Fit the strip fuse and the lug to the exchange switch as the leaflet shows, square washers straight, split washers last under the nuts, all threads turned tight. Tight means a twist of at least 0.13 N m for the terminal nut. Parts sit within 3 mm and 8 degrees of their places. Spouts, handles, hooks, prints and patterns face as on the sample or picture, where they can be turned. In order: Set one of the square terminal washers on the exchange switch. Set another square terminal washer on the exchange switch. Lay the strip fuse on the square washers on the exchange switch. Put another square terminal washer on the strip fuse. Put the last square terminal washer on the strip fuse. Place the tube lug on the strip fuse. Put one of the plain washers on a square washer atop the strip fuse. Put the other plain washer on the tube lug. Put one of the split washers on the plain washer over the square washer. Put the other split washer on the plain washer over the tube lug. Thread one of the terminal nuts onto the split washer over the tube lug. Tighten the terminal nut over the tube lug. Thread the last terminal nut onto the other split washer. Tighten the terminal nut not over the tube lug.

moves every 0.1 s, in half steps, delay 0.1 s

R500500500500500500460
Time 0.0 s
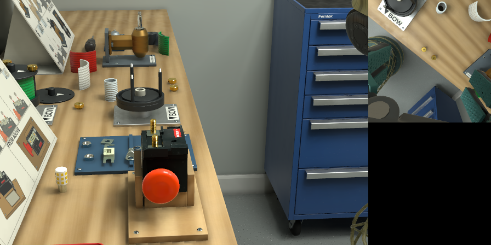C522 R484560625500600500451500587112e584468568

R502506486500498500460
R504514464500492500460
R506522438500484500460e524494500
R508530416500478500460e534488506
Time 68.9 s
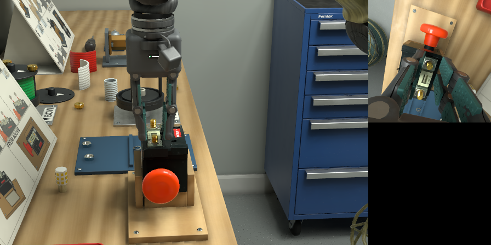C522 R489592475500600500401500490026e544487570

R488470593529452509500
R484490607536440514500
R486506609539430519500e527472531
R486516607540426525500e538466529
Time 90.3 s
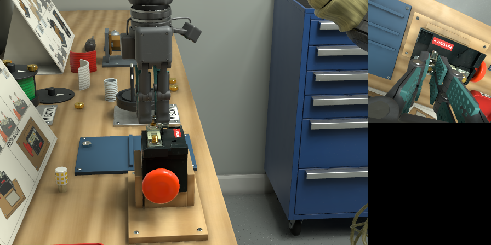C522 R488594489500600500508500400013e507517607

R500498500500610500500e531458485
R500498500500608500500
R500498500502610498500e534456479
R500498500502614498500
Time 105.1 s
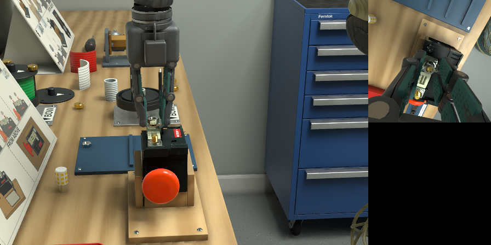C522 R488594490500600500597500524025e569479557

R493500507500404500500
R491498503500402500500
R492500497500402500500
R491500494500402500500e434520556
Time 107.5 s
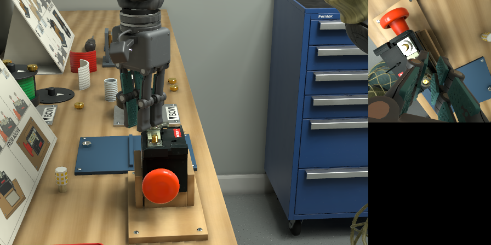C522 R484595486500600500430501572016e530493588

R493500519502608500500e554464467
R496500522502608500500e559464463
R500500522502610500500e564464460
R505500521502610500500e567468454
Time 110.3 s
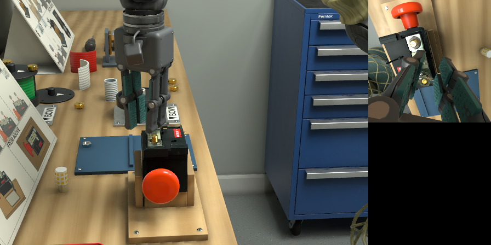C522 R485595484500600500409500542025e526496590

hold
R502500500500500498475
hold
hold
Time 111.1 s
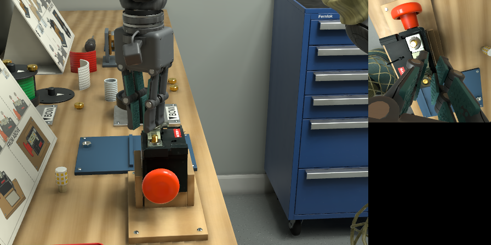C522 R485595485500600500411500545016e526496590

R487500516502606500500e547464473
R489500518502610500500e550464470
R494500521502610500500e557462465
R498500522504608501500e561464462
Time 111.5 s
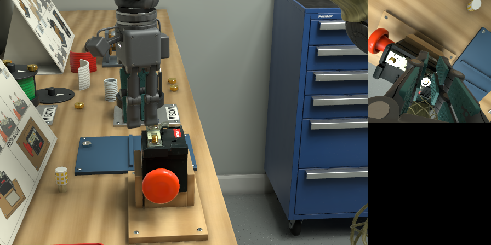C522 R482595488501600499476501597016e536489585

R503500521504610501500e566466456
R507500519504608501500
R511500518504610499500
R511500516502598498500
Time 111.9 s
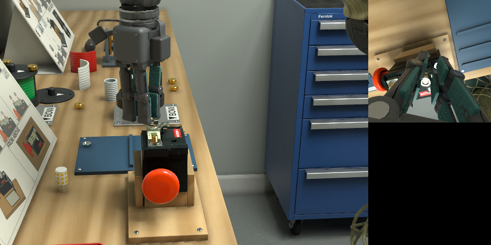C522 R483595492500600499547501589016e549481576

R509500510502558500500
hold
hold
R500500500502500498510
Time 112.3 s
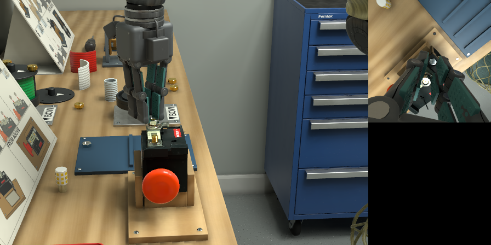C522 R485595494500600499582501558016e559478569

R500500500502500498509
hold
hold
R500498500500498500500
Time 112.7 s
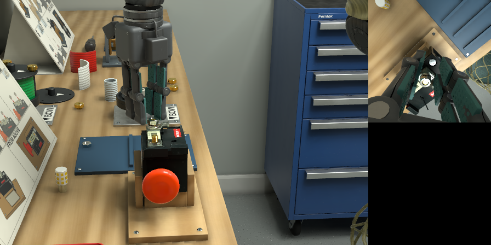C522 R485595495500600500582500557025e559478569

R497498495500470500500e476506520
R490500488500426502500
R486500485500398502500
R489500482500390500500e427530550
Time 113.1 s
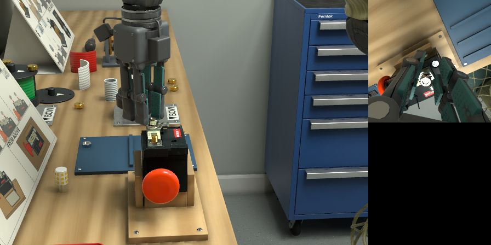C522 R483595493500600500556500583025e554480573

R496500477500390500500e427534548
R500500478500392500500e436534540
R506500479500392500500e443534535
R510498479498390500500e446536533
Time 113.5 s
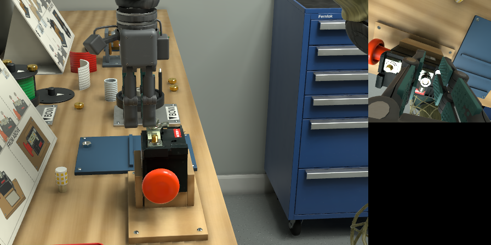C522 R482595488500600501475499597025e539487582

R513500484498390500500e450536532
R515500486500392500500e453536528
R514500490500420500500e466528521
R507500495500466500500
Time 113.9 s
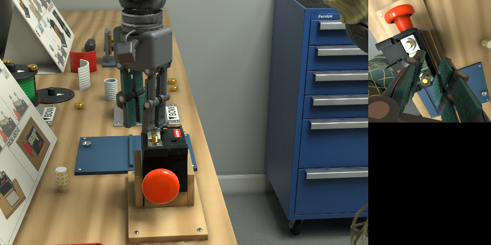C522 R485595485500600500413500549025e528495589

hold
hold
R500500500500500500475
hold
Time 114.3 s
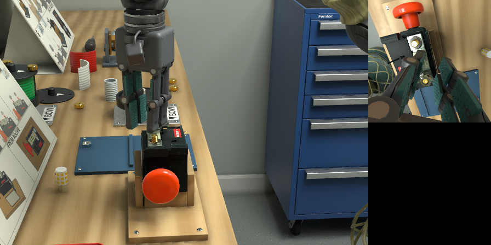C522 R486595484500600500409500542025e526496590

hold
hold
hold
R495500503500530500500
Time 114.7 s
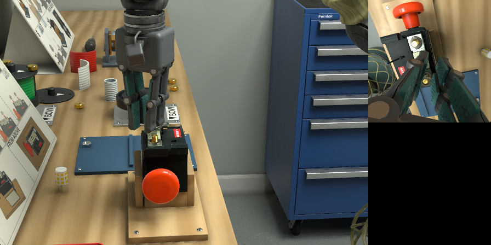C522 R486595484500600500409500542016e526496590

R488500508500574500500
R485500514500602500500e541468476
R487500516502608500500e545466473
R491500519502610500500e554464469
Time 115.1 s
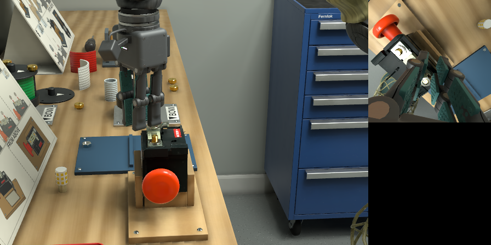C522 R483595487500600499447501585016e531492587

R494500521502610500500
R501500520502608500500
R505500521504608501500
R509500520504608499500e567470451
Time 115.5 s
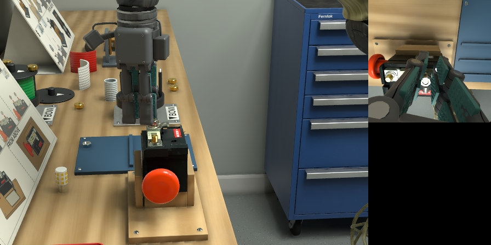C522 R482595491500600499527501596016e544484580

R513500518504610499500e568476449
R510500512502580500500
R505500505502536500500
hold
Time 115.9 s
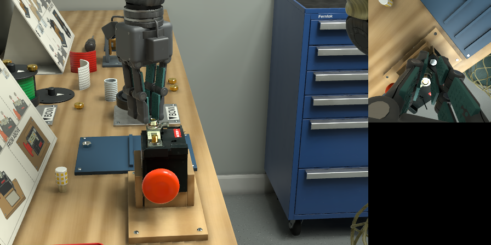C522 R485595494500600499580501560016e557479571

hold
R500500500502500500510
R500500500502500500509
hold
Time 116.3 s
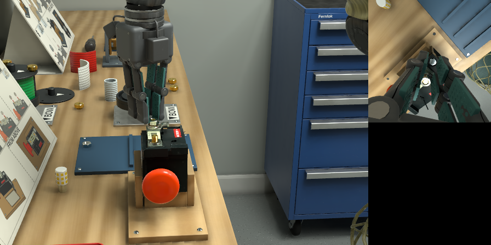C522 R485595495500600500582500557023e558478570

hold
R498500500500488500500
R493500493500448500500
R488500486500410500500e435520546
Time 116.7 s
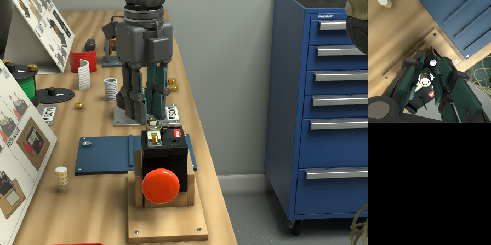C522 R485595494500600500580500560025e558479570

R489500482500394500500
R491500480500390500500
R498498477500390500500
R504500478500390500500e436538540
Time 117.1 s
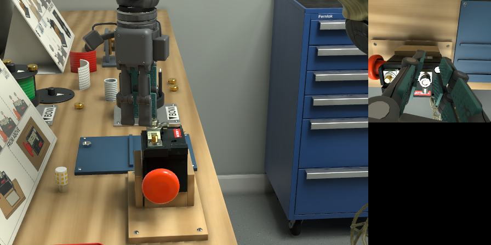C522 R482595490500600500507500600025e544484579

R508500479500390500500e439540538
R509500481498390500500
R515500482498390500500
R516500487500400500500
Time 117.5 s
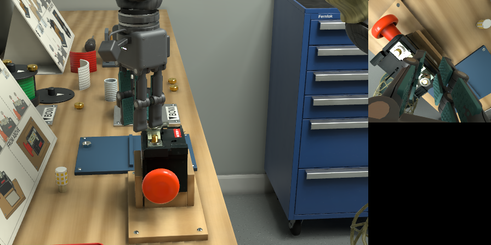C522 R484595486500600500430500572025e531492587

R510500491500440500500e473522516
R505500497
hold
hold
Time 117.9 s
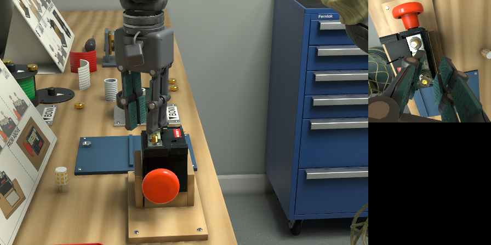C522 R485595484500600500409500542025e525497590

hold
R500500500500500500475
hold
hold
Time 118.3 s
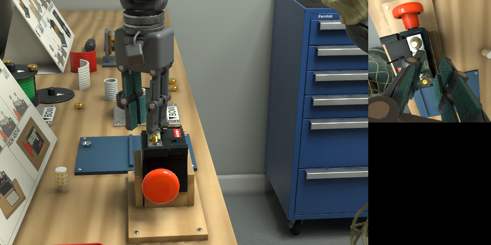C522 R485595484500600500409500542021e526497590

hold
hold
R495500503500530500500
R488500508500574500500
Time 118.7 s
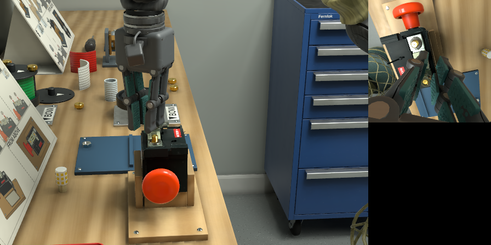C522 R485595484500600500410500544016e526496590

R485500514500602500500e542468477
R489500518502610500500e547466473
R492500521502610500500
R496500522502608500500
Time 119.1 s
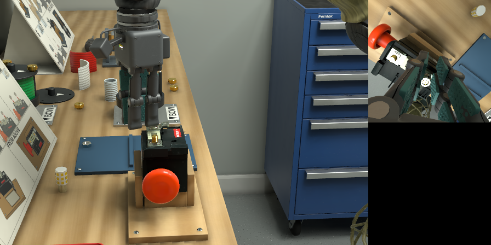C522 R482595488500600499465501594016e533490586

R500500522502610498500
R505500521504610499500e564468456
R509500520504610499500e567472453
R513500516504608499500e572474445
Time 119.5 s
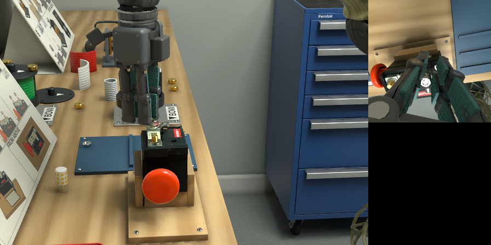C522 R483595492500600499546501589016e547482578

R512500512504580501500e556482455
R505500505504536501500e526492476
hold
R500500500500500498500
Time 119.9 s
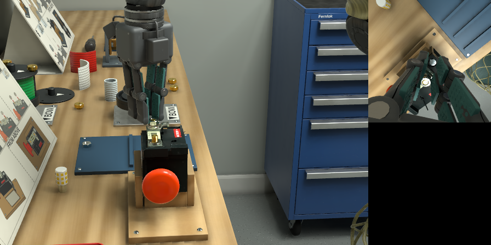C522 R485595495500600500582500558016e558478570

hold
R500500500500500500510
R500500500500500500509
hold
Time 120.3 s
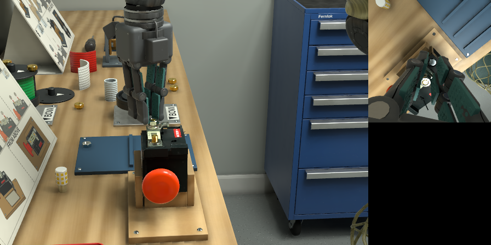C522 R485595495500600500582500557021e557478570

hold
R500500500500498500500
R497498495500470500500
R490498488500426500500
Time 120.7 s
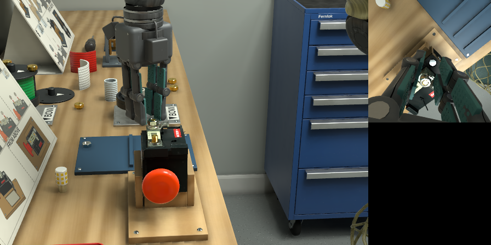C522 R485595495500600500582500558025e557478570

R489500484500400500500
R489502482500390500500e431532547
R495500479500390502500e431536547
R500500478500392500500
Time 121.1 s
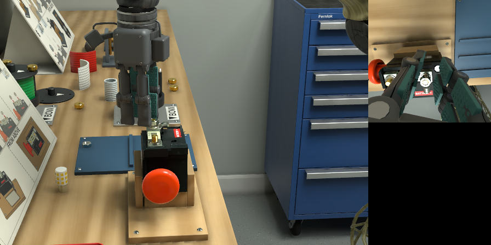C522 R482595491500600500527500596025e545483578

R506498479500390500500
R508500479498388500500
R513500482498390500500e446538533
R517500485500390500500e448538532
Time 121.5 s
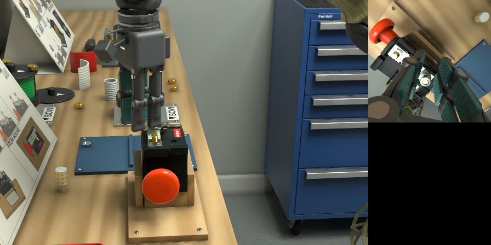C522 R483595486500600500438500578025e533491586

R514500490500420500500e466528521
R507500495500464500500
hold
hold
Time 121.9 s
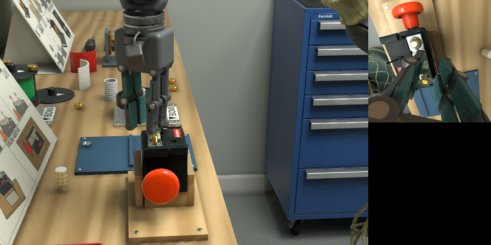C522 R485595484500600500409500541025e525497590

R500500500500502500475
hold
hold
R500500500
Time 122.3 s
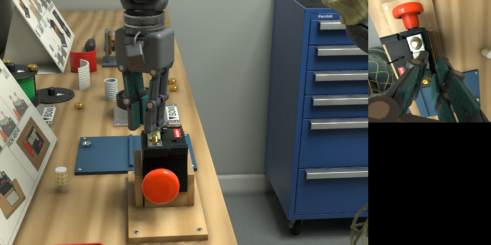C522 R486595484500600500409500542016e525497590

hold
R495500503500528500500
R488500510500574500500
R485500514500602500500e540466478
R489500518502608500500e545466475
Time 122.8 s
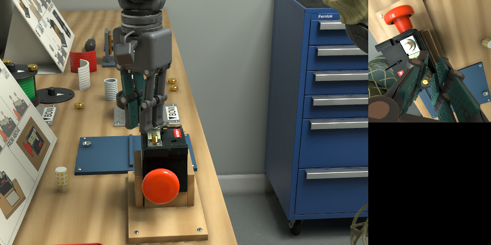C522 R484595485500600500423500564016e529494588

R492500521502612500500
R496500522502612500500
R500500522502608500500e562464460
R505500521504610499500e564468456
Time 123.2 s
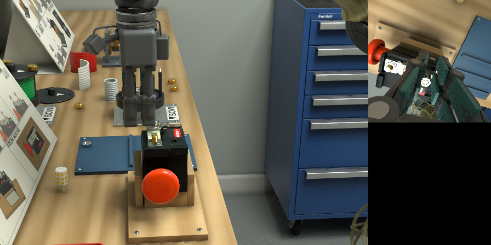C522 R482595490500600499496501600016e539486583

R509500520504608499500e569470451
R513500516504610501500e574472446
R512500512504580501500e556482457
R505500505502534500500e526494478
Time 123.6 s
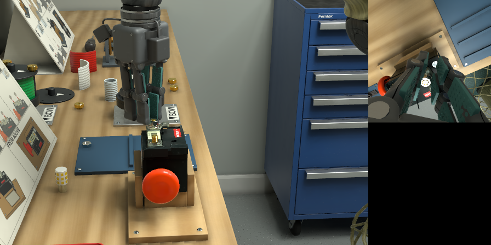C522 R484595494500600499572501570016e554479573

hold
hold
R500500500500500498510
R500500500500500500509
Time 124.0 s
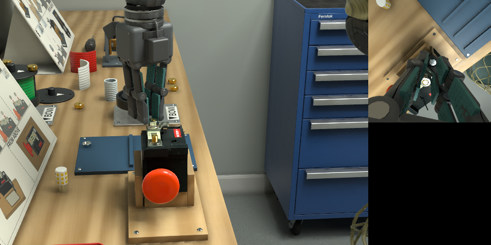C522 R485595495500600500582500558016e557479571

hold
hold
hold
R497500495500470500500
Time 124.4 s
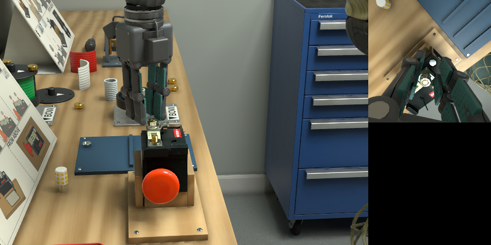C522 R485595495500600500582500558025e557479571

R490500488500426500500
R487500484500400500500
R489500482500390500500e427532546
R495500479500390500500e430534545
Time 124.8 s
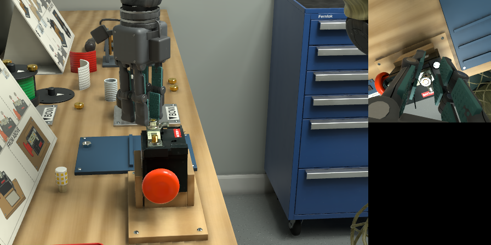C522 R483595492500600500546500589025e549482576

R502498478500392500500e437536538
R506500479500392500500e443536535
R508500479500390500500e446538531
R511500482500390500500e450538530
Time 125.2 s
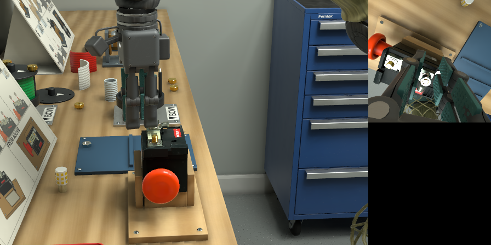C522 R483595488500600500466500594025e535489585

R517500485498390500500e454536531
R514500490498420500500e468526523
R507500497500464500500
hold
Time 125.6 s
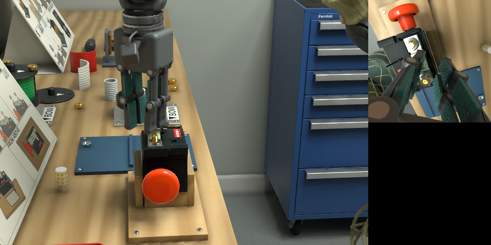C522 R485595485500600500411500545025e525497590

hold
R500500500500502500475
hold
hold
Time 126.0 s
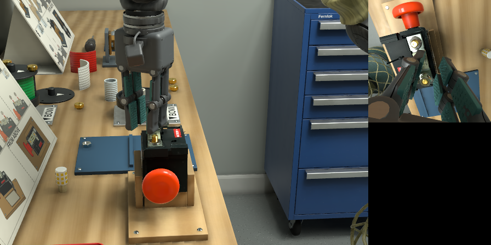C522 R485595484500600500409500542025e525497590

hold
hold
R495500503500526500500
R488500508500568500500
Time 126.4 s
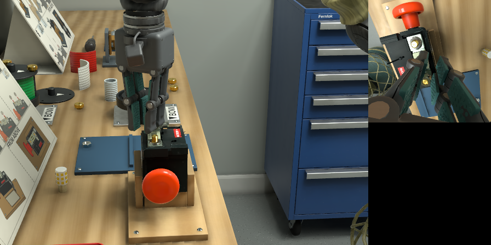C522 R486595484500600500409500542016e525497590

R486500512500594500500e538468478
R487500516502602500500e542468477
R491500519502602500500e549466472
R495500519502602500500e554464469
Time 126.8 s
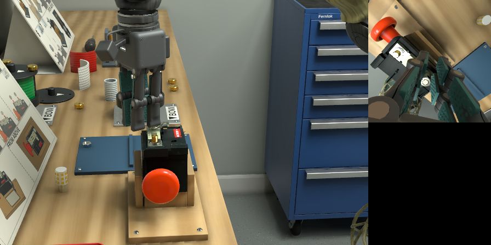C522 R483595487501600499452501588016e532491587

R499500520504602501500e557464463
R503500521504602501500e562466460
R504500515504574501500
R501500506502532500500
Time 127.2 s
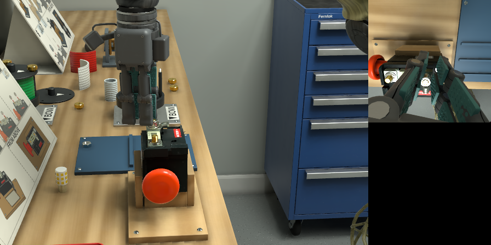C522 R482595491500600499528501596016e544484580

hold
R500500500
R500500500502500500510
R500500500502500500509
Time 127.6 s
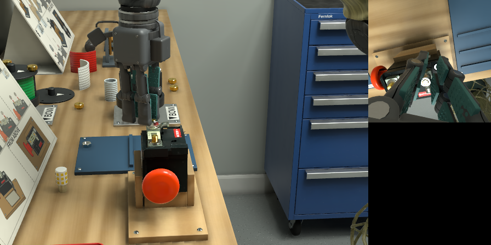C522 R483595492500600499541500591016e547482578

hold
hold
hold
R501498494500474500500
